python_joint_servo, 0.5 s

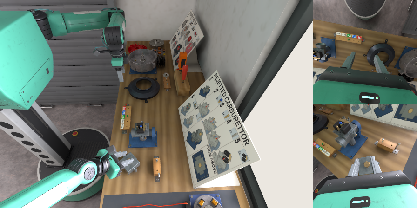R joints 85 67 -118 118 -137 17 34, 548 -239 78, 52 54 -66, 72 -69 0, 36. L joints 80 39 -75 120 -93 101 -95, 477 130 227, 1 0 -100, -9 100 0, 59. Torso joints 657. Base. Camera 694 -529 764, -4 66 -75, 100 6 0
right.servo_j([1.480, 1.173, -2.053, 2.068, -2.390, 0.296, 0.590])
right.gripper.move(0.036)
left.servo_j([1.397, 0.678, -1.315, 2.099, -1.625, 1.760, -1.651])
left.gripper.move(0.059)
torso.move(0.657)
base.move(0.000, 0.000, 0.000)

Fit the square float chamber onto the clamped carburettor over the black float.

right.servo_j([1.479, 1.173, -2.051, 2.068, -2.390, 0.298, 0.591])
left.servo_j([1.399, 0.741, -1.297, 2.146, -1.597, 1.772, -1.665])
base.move(0.000, 0.000, 0.001)
